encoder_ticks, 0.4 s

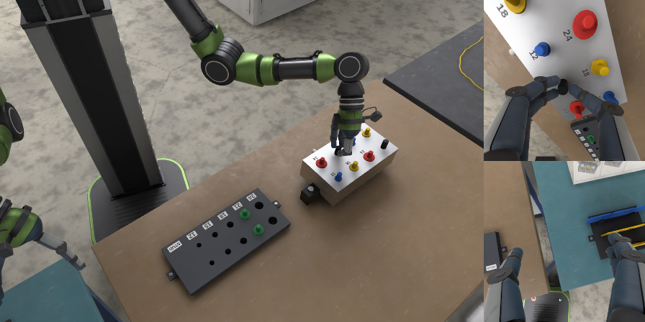R joints -1 16 105 40 -95 84, 645 -136 204, 53 2 -85, 14 -99 6, 126, tips 0 -75 146, 12 74 147, -12 74 147. L joints 51 27 80 35 -89 119, 489 626 123, -2 0 -100, 97 -26 -2, 13, tips 0 15 144, 12 -15 146, -12 -15 146. Torso joints 677. Base. Camera 1017 153 896, -58 20 -79, 33 94 0
2035,2235,3248,2506,971,3003,126,0,-75,146,12,74,147,-12,74,147,2627,2357,2962,2448,1033,3406,13,0,15,144,12,-15,146,-12,-15,146,677,0,0,2048

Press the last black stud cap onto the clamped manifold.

2035,2235,3249,2506,971,3003,126,0,-75,146,12,74,147,-12,74,147,2635,2291,3161,2463,1015,3417,39,0,29,145,12,-28,147,-12,-28,147,676,0,0,2048
